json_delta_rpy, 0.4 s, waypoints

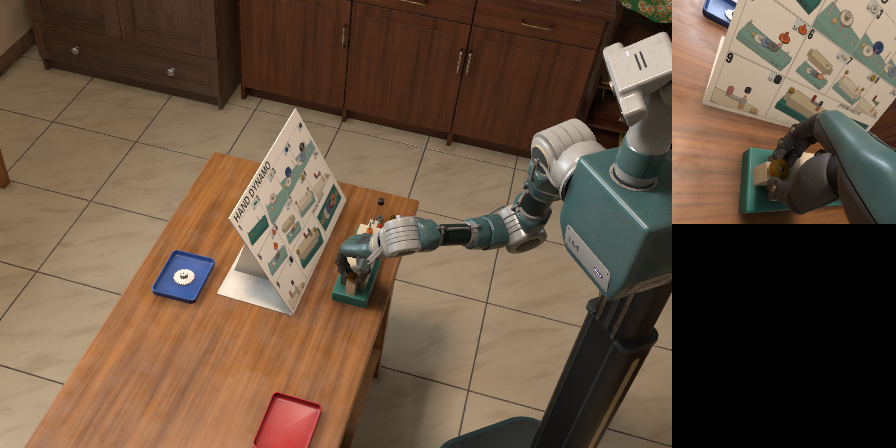R 385 -356 87, 0 -1 -100, 44 -90 1, 18, tips 16 30 124, 23 63 125, 6 63 125, -10 40 64, -21 39 58. Base. Camera 969 752 1481, -31 -64 -70, -92 38 6

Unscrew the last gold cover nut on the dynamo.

{"arm": {"position": {"x": -0.6, "y": -1.8, "z": 1.3}, "rotation": {"roll": 0.1, "pitch": 0.3, "yaw": 51.6}, "grip": 0.03, "thumb": {"thumb_x": 0.0, "thumb_y": 14.0, "thumb_z": -4.0}, "index": {"index_x": -1.0, "index_y": -6.0, "index_z": -2.0}, "middle": {"middle_x": -0.1, "middle_y": -5.8, "middle_z": -2.2}, "ring": {"ring_x": 0.0, "ring_y": 0.0, "ring_z": -3.0}, "little": {"little_x": 1.1, "little_y": 1.0, "little_z": -3.7}}}
